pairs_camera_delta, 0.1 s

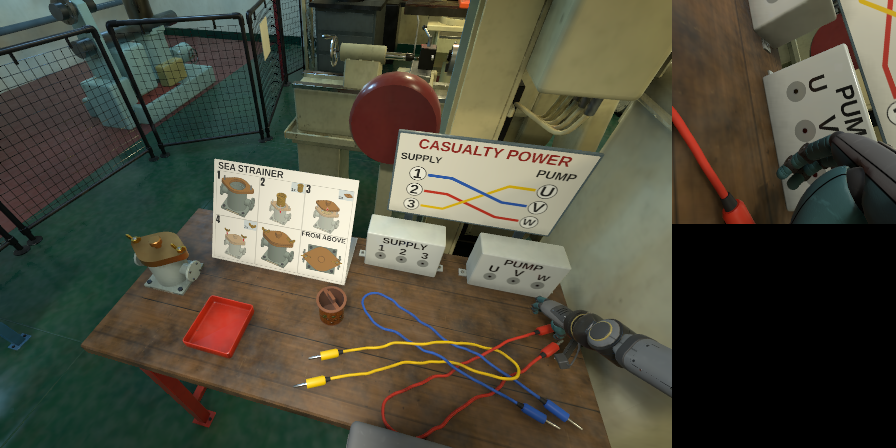R 509 238 755, 33 55 77, -27 -73 64, 54, tips 12 6 105, 18 73 106, 3 73 105. Base. Camera 753, 0 -72 -70

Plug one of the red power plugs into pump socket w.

position x=+7 y=+11 z=+17 grip=-9 thumb thumb_x=+0 thumb_y=+4 thumb_z=+0 index index_x=+0 index_y=-4 index_z=+0 middle middle_x=+0 middle_y=-4 middle_z=+0 | base forward=+0 left=+0 turn_left=+0.0
